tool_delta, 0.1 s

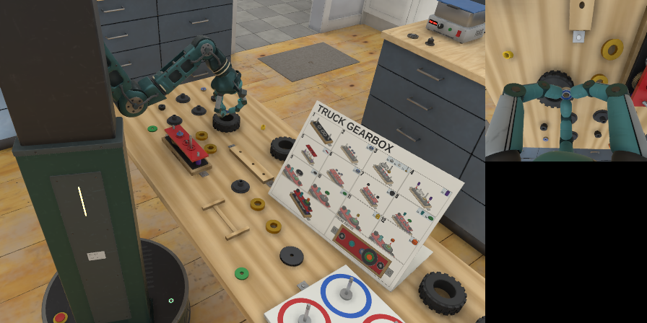R -16 755 1195, 1 100 1, -100 1 -8, 15, tips 0 -16 137, 14 8 137, -14 8 137. Base. Camera 836, 3 63 78, 100 -5 0

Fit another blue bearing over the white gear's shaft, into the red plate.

R540541493499501513485t500510493i486492488m514492488 B500500500
